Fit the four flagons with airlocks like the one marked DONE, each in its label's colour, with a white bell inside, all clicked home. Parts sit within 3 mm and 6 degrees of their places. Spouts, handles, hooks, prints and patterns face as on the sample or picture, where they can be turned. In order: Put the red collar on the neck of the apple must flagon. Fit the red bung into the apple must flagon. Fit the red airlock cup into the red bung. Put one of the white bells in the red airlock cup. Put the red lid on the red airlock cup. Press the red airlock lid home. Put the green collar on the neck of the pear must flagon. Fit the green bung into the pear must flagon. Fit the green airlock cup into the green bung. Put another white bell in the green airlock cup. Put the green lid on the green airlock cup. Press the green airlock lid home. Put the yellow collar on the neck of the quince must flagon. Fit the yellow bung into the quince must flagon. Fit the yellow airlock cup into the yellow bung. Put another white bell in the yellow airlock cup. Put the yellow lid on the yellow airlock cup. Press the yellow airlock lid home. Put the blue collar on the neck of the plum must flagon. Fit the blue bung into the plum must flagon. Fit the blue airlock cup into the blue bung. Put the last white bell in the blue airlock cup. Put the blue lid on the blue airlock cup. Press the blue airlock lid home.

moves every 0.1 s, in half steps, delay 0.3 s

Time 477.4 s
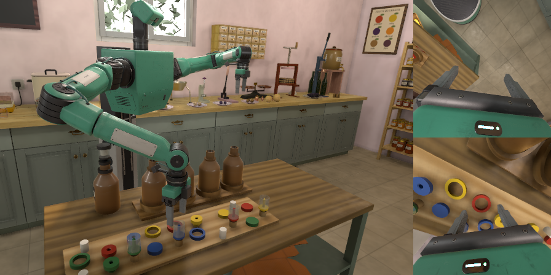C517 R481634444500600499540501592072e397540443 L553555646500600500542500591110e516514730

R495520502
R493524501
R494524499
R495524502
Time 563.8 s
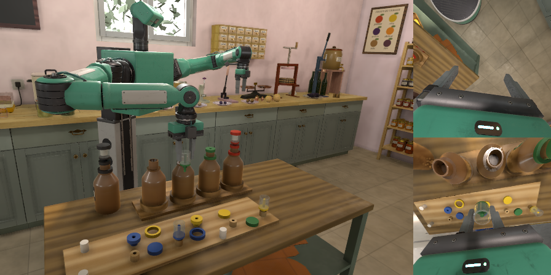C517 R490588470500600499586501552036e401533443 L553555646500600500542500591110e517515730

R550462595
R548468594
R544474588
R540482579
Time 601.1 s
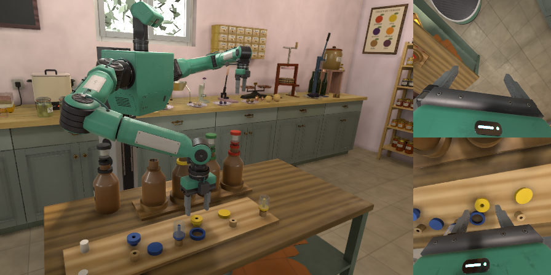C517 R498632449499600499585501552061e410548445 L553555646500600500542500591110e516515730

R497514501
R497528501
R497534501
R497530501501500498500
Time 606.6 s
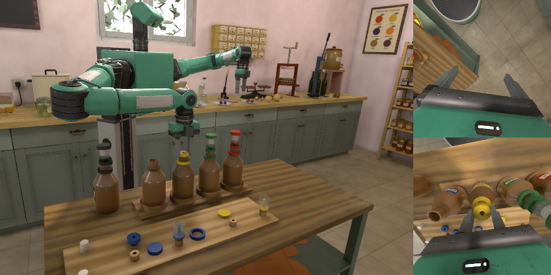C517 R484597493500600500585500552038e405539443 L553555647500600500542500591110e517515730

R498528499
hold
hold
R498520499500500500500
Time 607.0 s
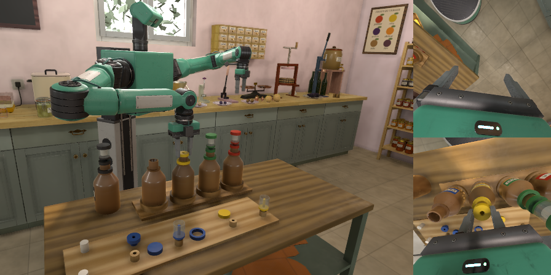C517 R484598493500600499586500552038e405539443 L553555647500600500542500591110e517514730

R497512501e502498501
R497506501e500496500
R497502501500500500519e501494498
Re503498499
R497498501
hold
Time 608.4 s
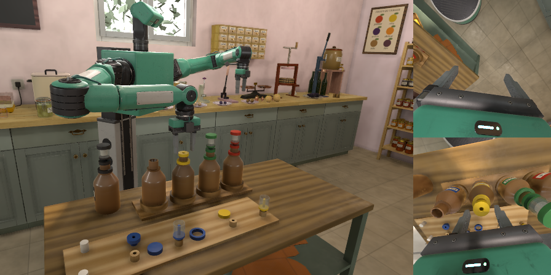C517 R486591492500600500586500552057e408535443 L553555646500600500542500591110e516515730

R603522465
R601528466
R598530467
R598534467e579508529
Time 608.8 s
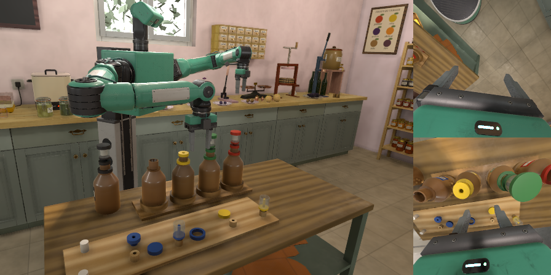C517 R505590486499600500586501552057e423537446 L553555646500600500542500591110e517515730

R600538468
R600542468
R595546468
R593548467
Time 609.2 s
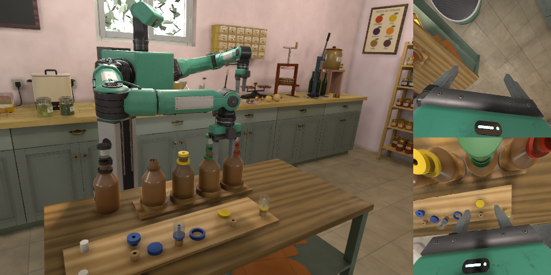C517 R526597479499600500586501552057e440539452 L553555646500600500542500591110e516515730

R591550468
R582552473
R566552478
R543546485
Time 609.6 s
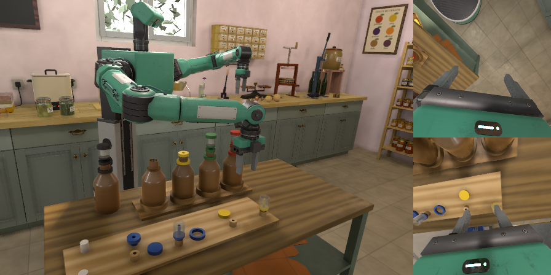C517 R547606472499600500586501552057e457544463 L553555646500600500542500591110e516515730

R522538491
R507524495
R499514497
R498506499
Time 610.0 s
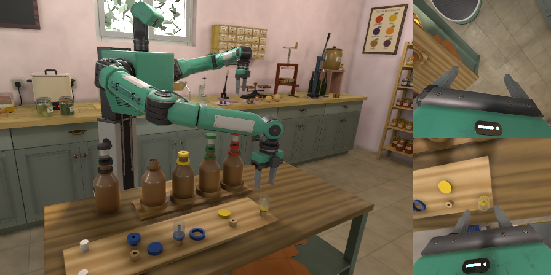C517 R559616468499600500586501552057e467548472 L553555647500600500542500591110e516515730

hold
hold
hold
hold
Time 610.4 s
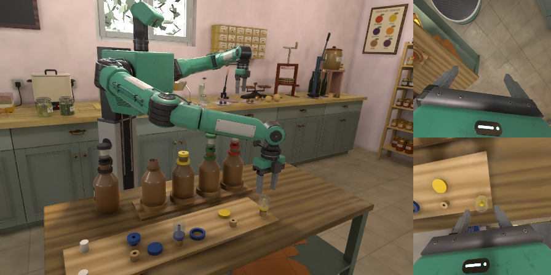C517 R560619468500600499586501552057e468549473 L553555647500600500542500591110e516515730

hold
R495498497
hold
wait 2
R496514500
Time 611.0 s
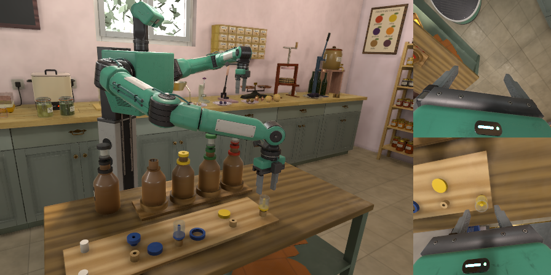C517 R560619467500600499586501552057e467549473 L553555647500600500542500591110e516515730

R494530499
R494538499
R496536498
R497536501
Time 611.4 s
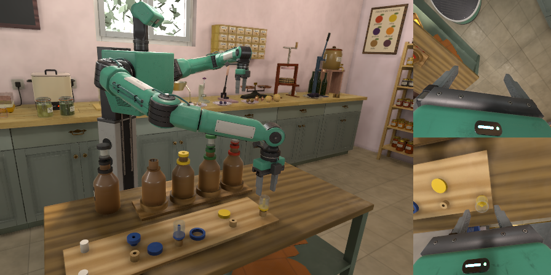C517 R559623467500600499586501552057e467550473 L553555647500600500542500591110e516515730

R497532501
R497520501
R496512498
R496504498
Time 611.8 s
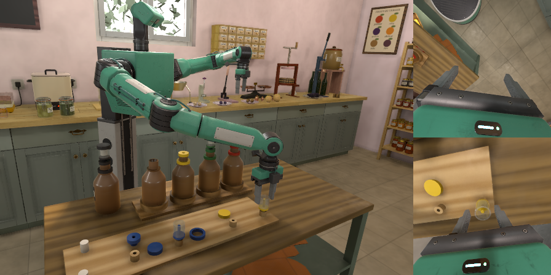C517 R559630467500600499586501552057e468554476 L553555647500600500542500591110e516515730

hold
hold
R497498501500500500460
R497498501500500500460
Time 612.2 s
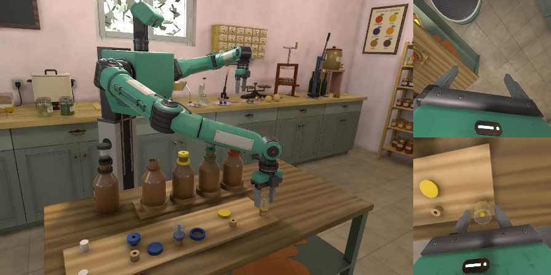C517 R559632467500600499586501552057e468555476 L553555647500600500542500591110e516515730

R497498501500500500460
R496498498500500500490
R496496498500500500490
R496494498501500498490
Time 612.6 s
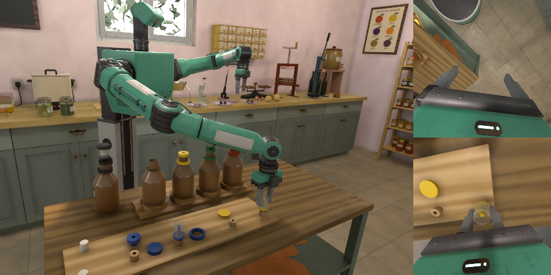C517 R559632467500600499585501552036e469555476 L553555647500600500542500591110e516515730

R497486501
R497470501500500500500
R489450504
R475430506
R452420512
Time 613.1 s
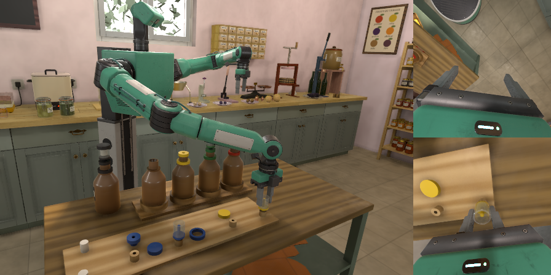C517 R559630467500600499586500552036e468553475 L553555647500600500542500591110e516515730

R430420522
R414426527
R407430528
R404432529
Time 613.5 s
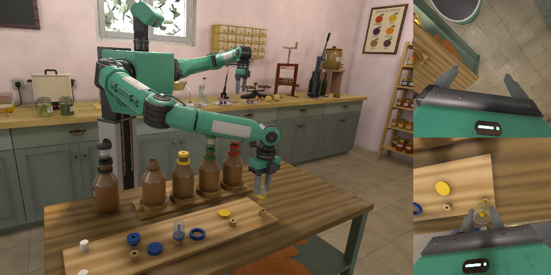C517 R553616470500600498586501552036e458546464 L553555647500600500542500591110e516515730

R403434531
R403436531
R402438533
R402440533
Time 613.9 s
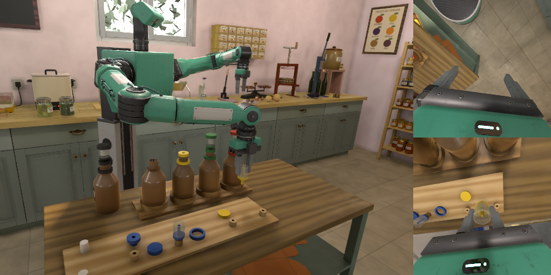C517 R534602476501600499586500552036e441540453 L553555647500600500542500591110e516515730

R400440532
R399442534
R398446533
R400452532
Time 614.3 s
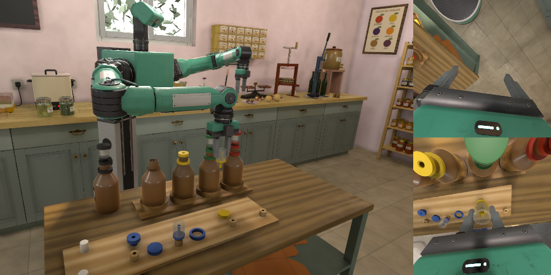C517 R514589483501600499586500552036e426536446 L553555646500600500542500591110e516515730

R406462530e439478488
R423480525
R447500519
R470510512
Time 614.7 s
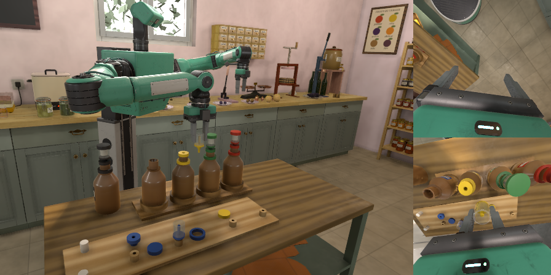C517 R493578490501600499586500552036e411531443 L553555646500600500542500591110e516515730

R487514505
R496508500
hold
hold
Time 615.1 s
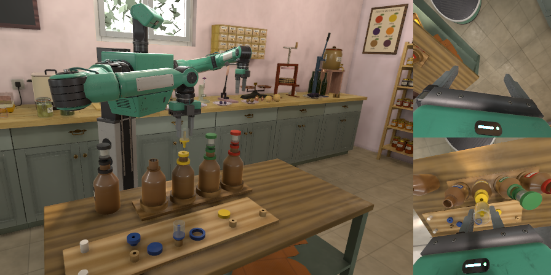C517 R484579493500600500586500552036e406532443 L553555646500600500542500591110e517516730

hold
hold
hold
R499500502
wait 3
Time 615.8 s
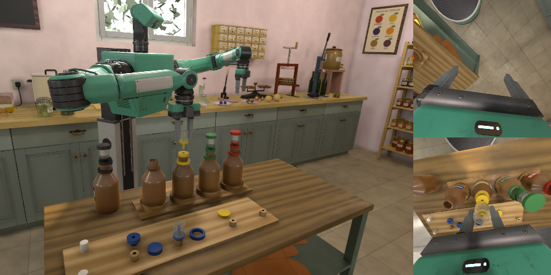C517 R484580493500600500586500552036e406532443 L553555646500600500542500591110e517516730

R498504499
R500508500
R500514500
R497516501
R497518501
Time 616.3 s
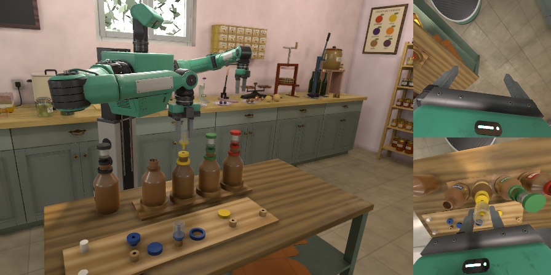C517 R484581493500600500586500552036e406532443 L553555646500600500542500591110e517516730

R497518501
R498520499
R498520499
R498514499
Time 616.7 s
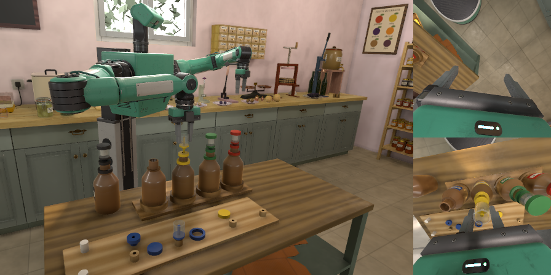C517 R484584493500600500586500552036e406534443 L553555646500600500542500591110e517516730

R499508502
hold
hold
R498504499500500500500
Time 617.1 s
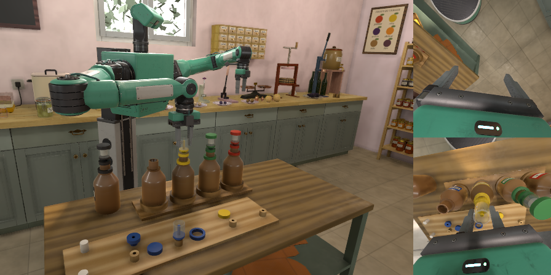C517 R484587493500600499586500552036e406535443 L553555646500600500542500591110e517516730

hold
R498506499
R498510499
R498516499
R498520499
R498524499
R500524500
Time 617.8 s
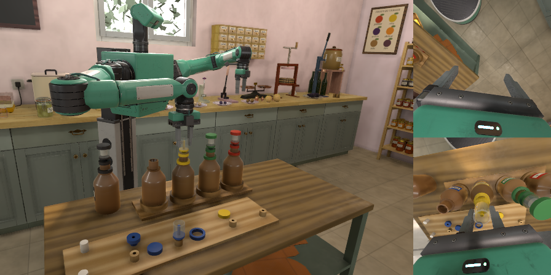C517 R484587493500600499586501552036e406535443 L553555647500600500542500591110e517516730

R500526500
hold
hold
R498518499
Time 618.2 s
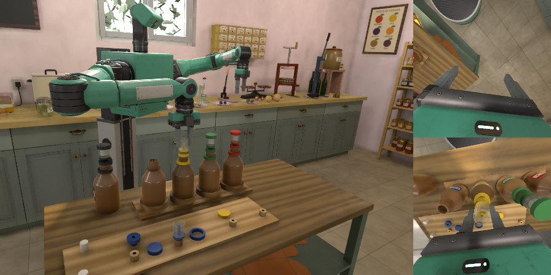C517 R484588493500600499586501552036e406535443 L553555647500600500542500591110e517516730

R498510499
R497506501
R497502501500500500518
hold
R497500501
hold
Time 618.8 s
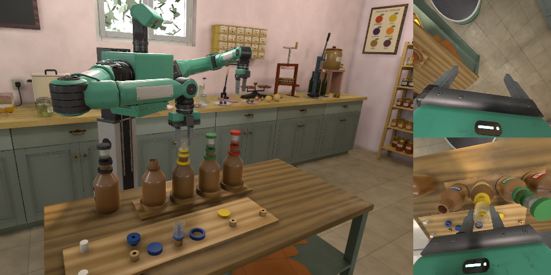C517 R484588493500600499586501552037e406535443 L553555646500600500542500591110e517516730

R497494501
R498482499
R498466499
R494446495
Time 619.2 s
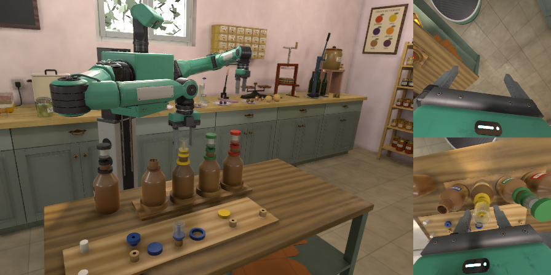C517 R484588493499600499586501552054e406535443 L553555646500600500542500591110e517516730

R486436487498500499489
R466452464
R445478438
R432502421
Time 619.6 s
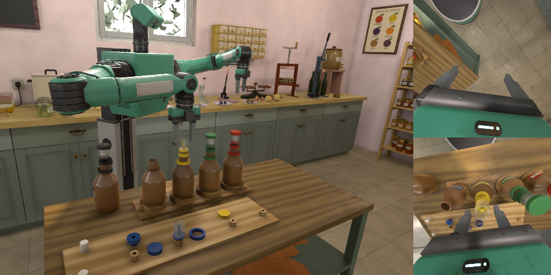C517 R483580492500600499586501552054e405532443 L553555646500600500542500591110e517516730

R425518415
R427528416
R429532417
R431536418
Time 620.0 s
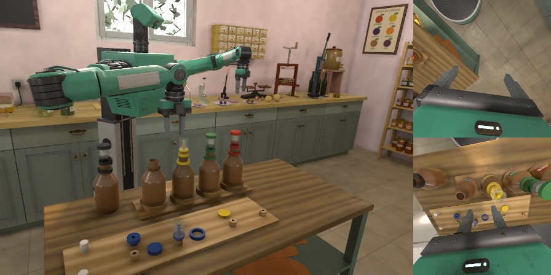C517 R472576479500600499586500552043e384531443 L553555646500600500542500591110e517516730

R431538418500500500500
R433542419
R432544421
R433546421e446492525
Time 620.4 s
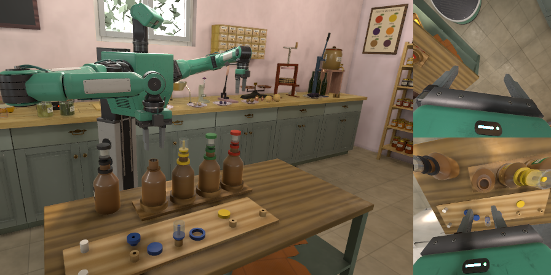C517 R457584461500600499585500552043e362530449 L553555646500600500542500591110e517516730

R433548421500500500500e454496522
R435550422e461498521
R436554425
R437558428
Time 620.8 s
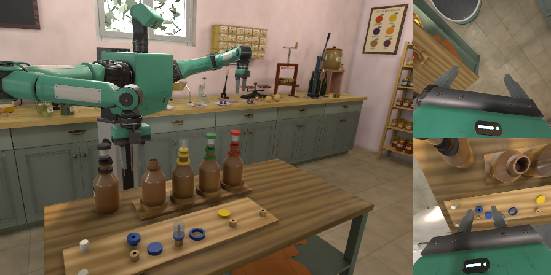C517 R443594444500600499585500552043e349528455 L553555646500600500542500591110e517516730

R439562428
R444568431
R448576437
R458578453
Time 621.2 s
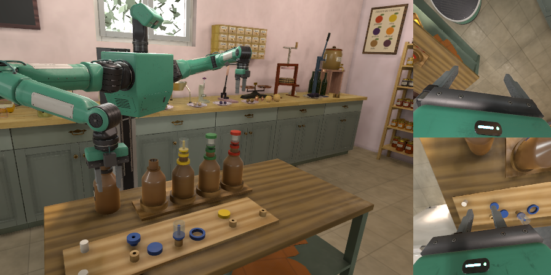C517 R429606428500600500585500552043e344527458 L553555646500600500542500591110e517516730

R471576468
R484564483
R494546495
R499526502
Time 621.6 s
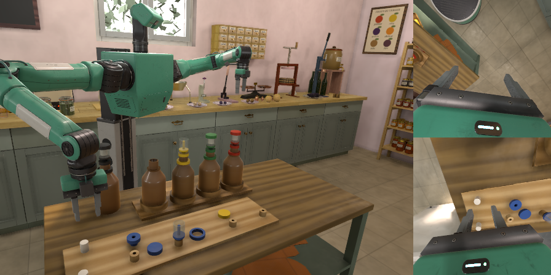C517 R419622416500600500585500552043e347527457 L553555646500600500542500591110e517516730

R499514502
hold
hold
hold
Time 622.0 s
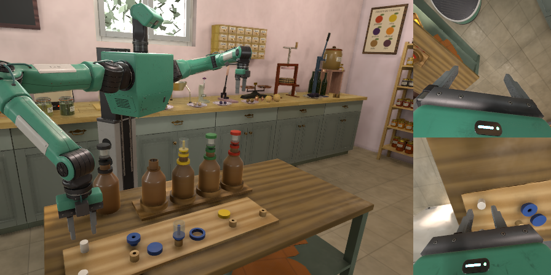C517 R418631414499600499585501552043e349528455 L553555646500600500542500591110e517516730

hold
hold
hold
R501496503
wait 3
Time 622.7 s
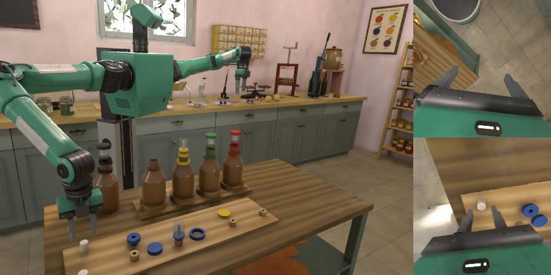C517 R418632414500600499585501552043e350528455 L553555646500600500542500591110e517516730

R497512501
R496526503
R498528504
R499520502
R497510501
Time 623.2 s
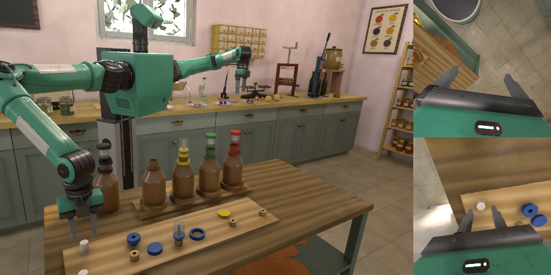C517 R418633414500600499585501552043e351528454 L553555646500600500542500591110e517516730

R497504501
hold
hold
R499498502500500500474
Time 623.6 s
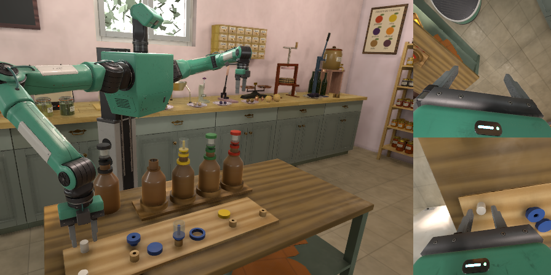C517 R417637414499600499585501552043e352529454 L553555646500600500542500591110e517516730

hold
hold
hold
hold
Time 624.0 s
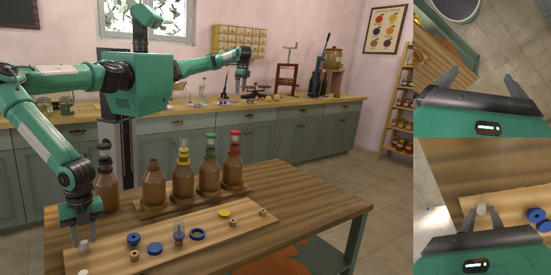C517 R417638414499600499585501552022e352529454 L553555646500600500542500591110e517516730

hold
R499492502
R501472503
R504450506
R513426519e472496513
R527410537
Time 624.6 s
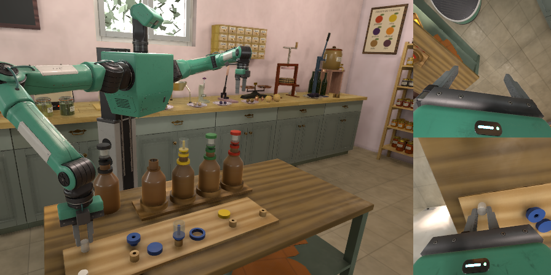C517 R418636414499600499585501552022e351529454 L553555646500600500542500591110e517516730

R539408552
R547416563
R554422568
R558428572
